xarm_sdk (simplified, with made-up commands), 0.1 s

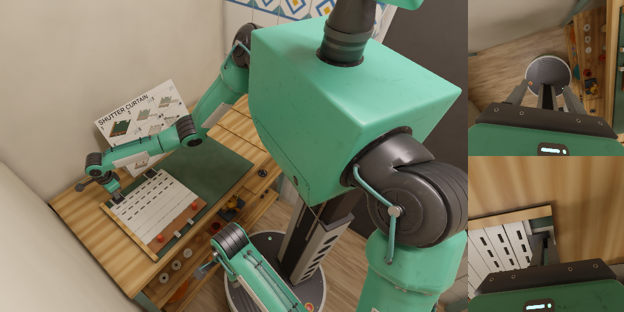R 611 -443 35, 0 0 -100, 44 -90 0, 9. L 304 81 167, 0 0 -100, 0 -100 0, 74. Base. Camera 400 317 980, -27 -60 -75, -91 41 0
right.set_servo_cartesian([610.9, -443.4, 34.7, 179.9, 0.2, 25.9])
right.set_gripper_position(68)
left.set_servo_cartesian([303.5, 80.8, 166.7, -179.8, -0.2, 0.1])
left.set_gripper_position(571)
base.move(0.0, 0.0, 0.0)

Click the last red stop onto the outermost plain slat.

right.set_servo_cartesian([612.4, -443.7, 35.0, 179.9, 0.2, 25.9])
right.set_gripper_position(0)
left.set_servo_cartesian([303.5, 80.6, 166.7, -179.8, -0.2, 0.1])
